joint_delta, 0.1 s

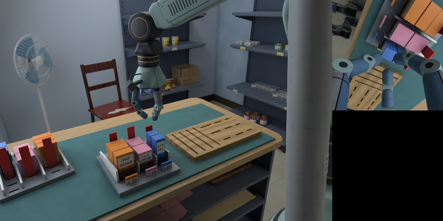R joints -28 6 101 -5 65 33, 380 197 1080, 0 0 -100, 100 -6 0, 21, tips 0 -19 146, 16 10 147, -16 9 147. Torso joints 247. Base. Camera -195 536 1378, 76 -52 -40, -57 -82 -3

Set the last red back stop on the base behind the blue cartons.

R457465543493496545499t500499500i500500500m500499499 B500500500
